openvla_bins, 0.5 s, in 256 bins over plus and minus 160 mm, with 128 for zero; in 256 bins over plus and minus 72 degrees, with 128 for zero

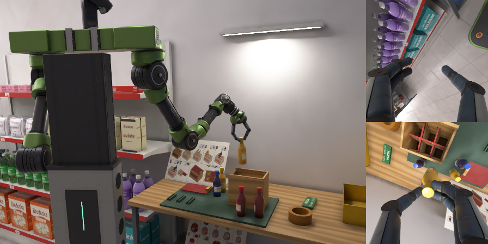R 330 91 1690, 20 97 16, -98 19 10, 14, tips 0 -15 144, 12 16 146, -12 16 146. L -578 283 1566, -1 74 67, 6 67 -74, 59, tips 0 39 145, 12 -38 146, -12 -38 146. Base. Camera 1487, -3 -99 -16

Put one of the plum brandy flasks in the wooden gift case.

171 139 52 127 109 125 0 128 127 128 128 128 128 128 128 128 128 128 128 128 128 128 121 128 128 128 128 128 128 128 128 128 128 128 128
